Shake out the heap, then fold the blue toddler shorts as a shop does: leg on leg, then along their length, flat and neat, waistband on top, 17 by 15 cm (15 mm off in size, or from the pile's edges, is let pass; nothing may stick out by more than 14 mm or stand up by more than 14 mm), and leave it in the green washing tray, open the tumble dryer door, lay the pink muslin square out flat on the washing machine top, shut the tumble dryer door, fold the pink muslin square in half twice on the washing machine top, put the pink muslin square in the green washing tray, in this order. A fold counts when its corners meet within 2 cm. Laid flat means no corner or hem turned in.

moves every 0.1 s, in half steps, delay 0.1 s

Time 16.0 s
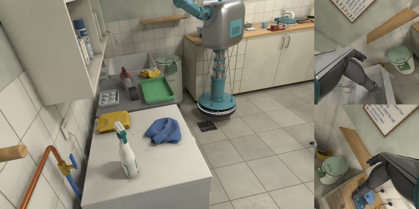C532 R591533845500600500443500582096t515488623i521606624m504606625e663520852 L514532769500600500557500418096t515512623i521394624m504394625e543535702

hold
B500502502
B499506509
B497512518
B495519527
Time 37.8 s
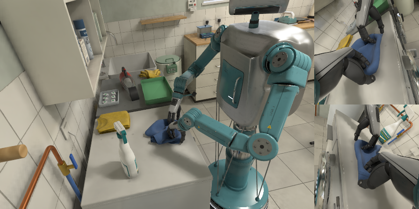C532 R507673474499600499442499419036t516522625i521575626m504572625e552631560 L507674437499600501570501429035t515478625i521428626m504428625e577629371

Rt500504500i500492499m500495500 Lt500495500i500507499m500504500
Rt499504500i500497499m500495500 Lt500495500i500508499m500505500
Rt499505500m500495500 L501508496t500495500i500508499m500505500
Rt500505500m500495500 Lt500495500m499500500
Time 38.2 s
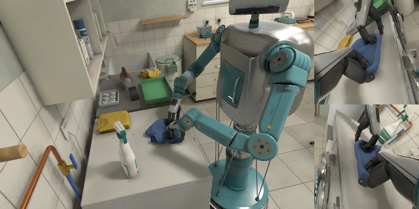C532 R507673474499600499442498419029t515526625i522572626m504568625e552631560 L507674437499600501570501429026t515473625i521434626m505431625e577629371

Rt500505500i499499500m500494500 Lt500495500i500506500
Rt500505500i499500500m500499500 Lt500495500i500506500
Rt500505500 Lt500495499i500507499
Rt500505500m500500499 Lt500495500i500502499
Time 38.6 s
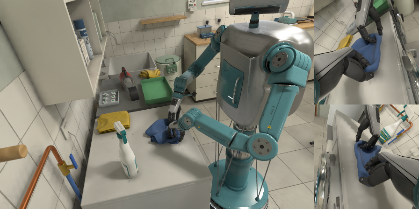C532 R508673474499600499442499419023t515532625i521573625m504566626e552631560 L507674437499600501570501429019t516468625i522438626m504431625e577629371

Rt500505500 Lt499495500
Rt500505500
Rt500505500 Lt500495500
Rt500505500 Lt500495500
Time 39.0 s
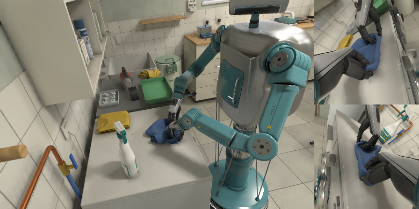C532 R508673474500600499442499419018t515537625i521574625m504567625e552631560 L507674437499600501570501429014t515463625i522438626m504431625e577629371

Rt500506499 Lt500495500
Rt500507499 Lt500493499
hold
Rt500504500
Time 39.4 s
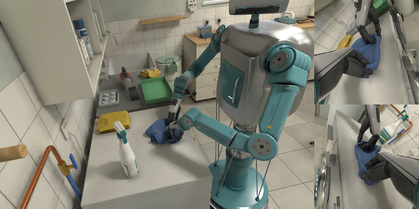C532 R508673474500600499442499419013t515543625i521574625m504567625e552631560 L507674437499600501570501429008t515458625i522437626m504431625e577629371

Rt500503500m500499500 L501510496t500497500
Rt500503500 L501508496t500497500
Rt501507496i500493499m500496499
Rt502521491i500483496m500490497 Lt501492496i499508497m500503499
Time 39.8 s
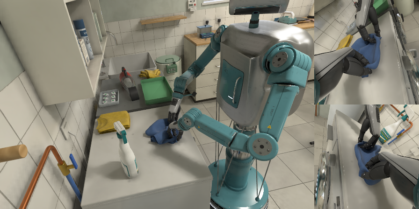C532 R508673474500600499442499419010t515545625i521574625m504567625e552631560 L507674437499600501570501429006t515455625i522437626m504431625e577629371

Rt504531484i499476494m500486496 Lt503479491i498518494m501509498
Rt503527486i499479494m500487496 Lt504469484i498524490m501513496
R501508504i499481494 Li498524491
R501508504 L499508494
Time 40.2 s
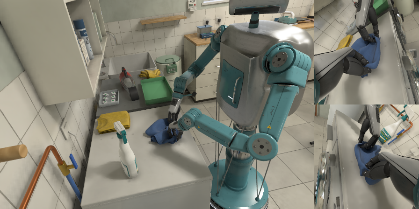C532 R508673474499600499442499419000t515552623i521568625m504565625e552631560 L507674438499600501570501429001t514452624i520438626m505434624e577629371

R501506504 L499510494498500498500m500509497
hold
L499508494
R501508504
hold
Li504524490
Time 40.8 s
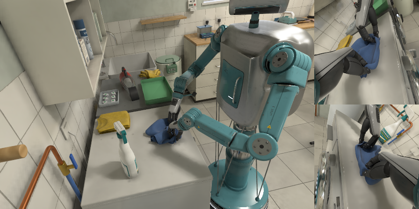C532 R508673474499600499442498419000t515552623i521568625m504566626e552631560 L507674438499600501570501429001t512452624i518438626m504435624e577629371

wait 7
R501506504 L501508496
hold
hold
hold
R501508504
hold
hold
hold
hold
R501506504
hold
hold
R496496503 L501498494
R492484503504498497500 L501484492
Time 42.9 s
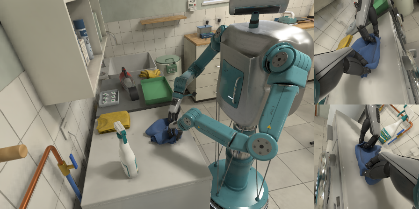C532 R507673474500600499442499419000t515552623i521568625m504566626e552631560 L507673437500600501570501429001t513452624i518438626m505435624e576629371

R488466504502496498500 L496466488
R486450502502496500500m501488495 L494448489
R482438502502496500500 L492434487
R482428502502494500500 L492428487
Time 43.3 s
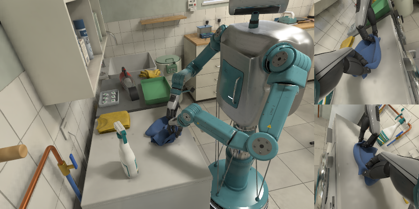C532 R505663474501600500445500417000t516552623i522568625m504565626e547628559 L507664436500600500570500429001t513452624i518438626m505435624e574626369

R482424504502494500500 L494424487
R483424506502494500500 L494422487
R485424506502496500500 L496422488
R487424506502496500500 L496422488
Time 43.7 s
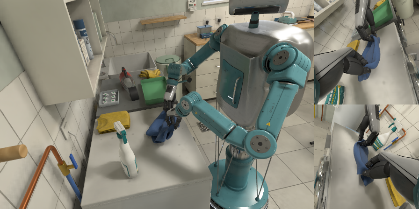C532 R502648474501600500448500414000t516552622i522568625m504565626e539623558 L506648435500600501570501428001t513452624i519438626m505435624e569621367

R487422506500494502500 L496422486500500500500
R487422508496492503500 L496422486502502502500
R489422508494492503500 L496422486503504504500
R489424510494492503500 L498422488505504505500
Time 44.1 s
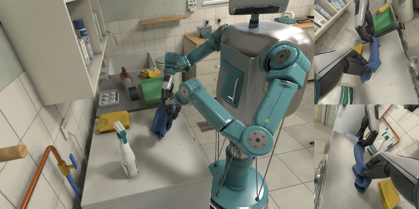C532 R500632474499600497453497412000t516553622i522569625m504565626e533617557 L505632434498600503568503427001t513452623i519437626m505435624e564615365

R491424509495492505500 L498422488505502505500
R491422509495492505500 L498422488505502505500
R491420509495494505500 L498424488503504506500
R489422510494494503500 L498424488503504506500
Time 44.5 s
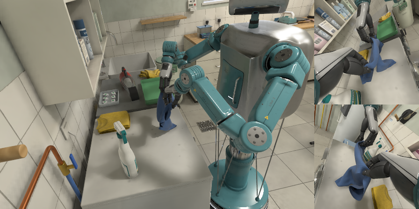C532 R499616474497600491459491409000t517554622i522570625m504565626e528610557 L505616433494600508566510425000t513451623i519437626m505435625e560609364

R491422509494494503500 L498422488503502506500
R493422509494494503500 L498422488505502503500
R493428509497494505500 L498430488505502503500
R493438509497494505500 L499440490503502504500
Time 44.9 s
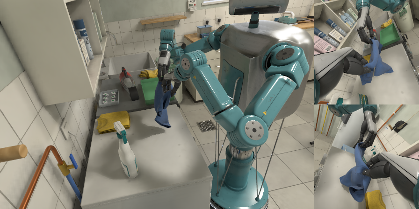C532 R498600474495599486464486408000t517554622i522571625m504565626e523603555 L504600433491599512564515424000t513451623i519436626m505435625e555603364

R495452509 L501454490
R495466509 L501466492500500502500
R495482509500500500500 L501482492
hold
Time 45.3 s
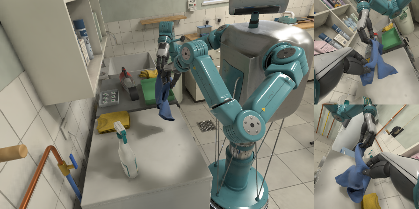C532 R497593474495599485466484407000t517555622i522571625m504565626e521599554 L504593433489598514563517424000t513451623i519436626m505435625e553599364

R497498508
hold
hold
hold
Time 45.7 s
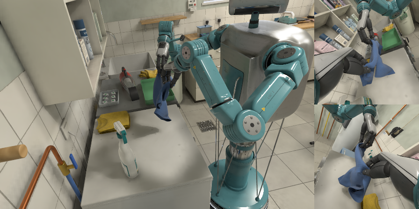C532 R497593474495599484466484407000t517555622i522571625m504565626e521599554 L504593433489598514563517424000t513451623i519436626m505435625e553599364

hold
hold
hold
hold
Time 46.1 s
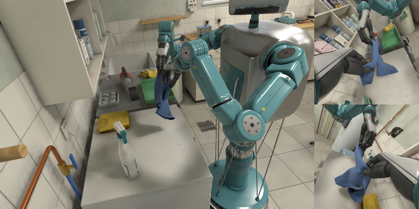C532 R497593474495599484466484407000t517555622i522571625m504565626e521599554 L504593433490598514563517424000t513451623i519436626m505435625e553599364

hold
hold
hold
hold
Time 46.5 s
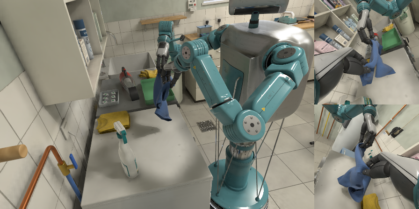C532 R497593474495599484466484407000t517555622i522571625m504565626e521599554 L504593433490598514563517424000t513451623i519436626m505435625e553599364

hold
hold
hold
hold
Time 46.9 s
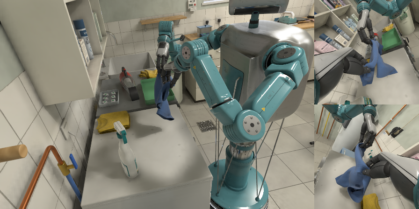C532 R497593474495599484466484407000t517555622i522571625m504565626e521599554 L504593433490598514563517424000t513451623i519436626m505435625e553599364

hold
hold
hold
hold
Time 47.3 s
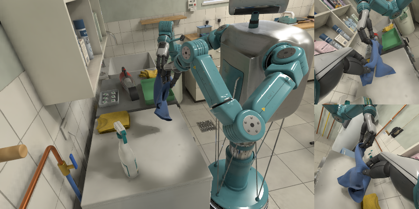C532 R497593474495599484466484407000t517555622i522571625m504565626e521599554 L504593433490598514563517424000t513451623i519436626m505435625e553599364

hold
hold
hold
hold
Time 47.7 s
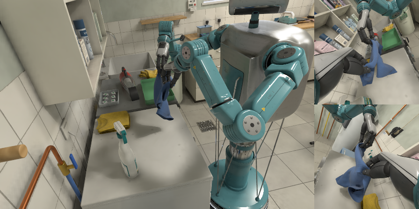C532 R497593474495599484466484407000t517555622i522571625m504565626e521599554 L504593433490598514563517424000t513451623i519436626m505435625e553599364

hold
hold
hold
hold
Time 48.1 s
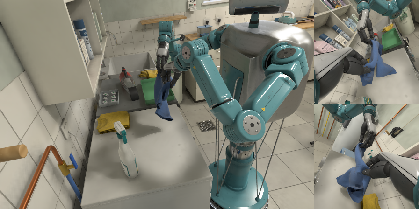C532 R497593474495599484466484407000t517555622i522571625m504565626e521599554 L504593433490598514563517424000t513451623i519436626m505435625e553599364

hold
hold
hold
hold
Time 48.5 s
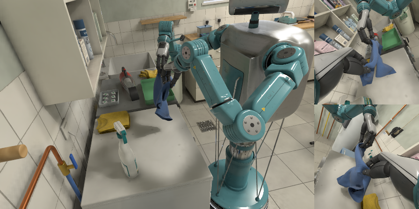C532 R497593474495599484466484407000t517555622i522571625m504565626e521599554 L504593433490598514563517424000t513451623i519436626m505435625e553599364

hold
hold
hold
hold
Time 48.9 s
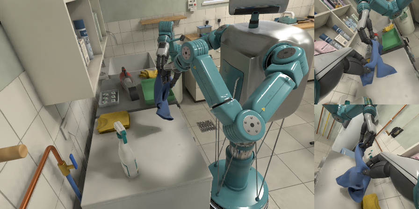C532 R497593474495599484466484407000t517555622i522571625m504565626e521599554 L504593433490598514563517424000t513451623i519436626m505435625e553599364

hold
hold
hold
hold
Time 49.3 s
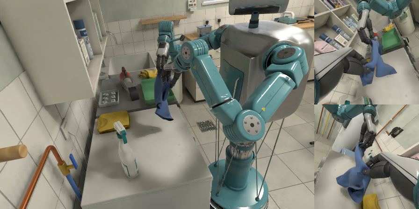C532 R497593474495599484466484407000t517555622i522571625m504565626e521599554 L504593433490598514563517424000t513451623i519436626m505435625e553599364

hold
hold
hold
hold
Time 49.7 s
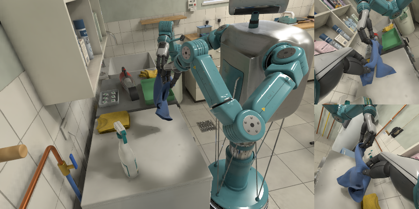C532 R497593474495599484466484407000t517555622i522571625m504565626e521599554 L504593433490598514563517424000t513451623i519436626m505435625e553599364

hold
hold
hold
hold
hold
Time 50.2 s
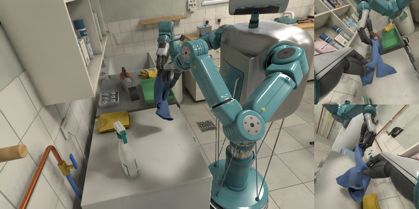C532 R497593474495599484466484407000t517555622i522571625m504565626e521599554 L504593433490598514563517424000t513451623i519436626m505435625e553599364

hold
R525484519 L524486515
R551470533 L550472538
R560466544 L561466546
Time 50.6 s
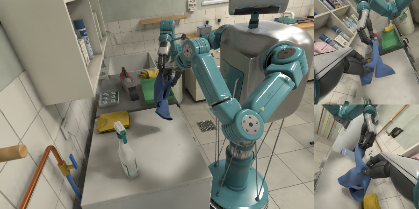C532 R502590477495599485466484407000t517555622i522571625m504565626e522598556 L509591436490599514563517424000t513451623i519437626m505435625e551597365

R553474545 L554472541
R530484530 L533486522
R499502510 L501504504
R434550491 L436550487
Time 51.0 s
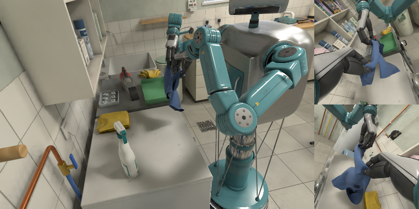C532 R509587483495599485466484407000t517555622i522571625m504565626e523597560 L516587442489599513563517424000t513451623i519437626m505435625e548595368

R382592482 L382592478
R404578489 L404578479
R468524500 L470524490
R560448514 L564448508
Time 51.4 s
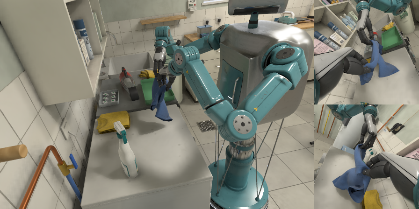C532 R493600480496599485466484407000t517555622i522571625m504565626e525603558 L499600440491599513563516424000t513451623i518437626m504435625e551602369

R620402524 L621404518
R596424521 L596426511
R525480509 L528480500
R434548491 L436548487
